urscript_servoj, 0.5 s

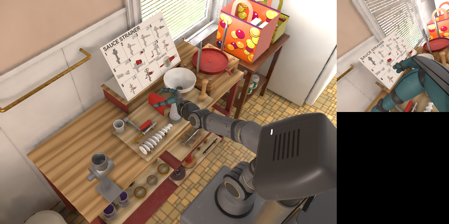R joints 9 -21 0 143 17 -14 69, 485 -48 378, 85 42 -31, 41 -91 -12, 81, tips 13 -10 103, 18 89 104, 3 90 105. Torso joints 553. Base. Camera -37 493 1220, 41 -47 -78, -75 -67 1
servoj([0.1488, -0.3641, 0.0022, 2.4881, 0.2968, -0.2365, 1.2109])
rq_move(0)
set_thumb([0.013, -0.010, 0.103])
set_index([0.018, 0.089, 0.104])
set_middle([0.003, 0.090, 0.105])
set_torso([0.553])
set_base([0.000, 0.000, 0.0000])

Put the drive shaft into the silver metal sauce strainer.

servoj([0.1024, -0.0175, 0.0572, 2.3277, 0.4737, -0.3688, 0.3174])
set_base([0.000, 0.000, -0.0001])
